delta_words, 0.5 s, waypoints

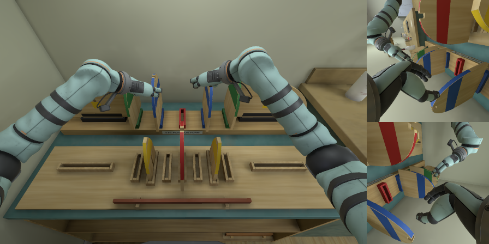R 72 332 486, -2 71 71, -100 -1 -2, 36, tips 13 15 104, 18 64 106, 4 64 105. L -122 356 473, 2 67 74, -100 -5 7, 37, tips 13 -15 104, 18 -64 105, 3 -64 105. Base. Head 0 42. Camera 650, 0 73 68, 100 0 0

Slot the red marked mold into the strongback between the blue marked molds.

R left 79 down 30 near 170 cw 1t500500500i500500500m500500500 L left 5 down 64 near 183 tipaway 5 ccw 4 tipright 3 open 1t500501500i500500500m500500500 B500500500
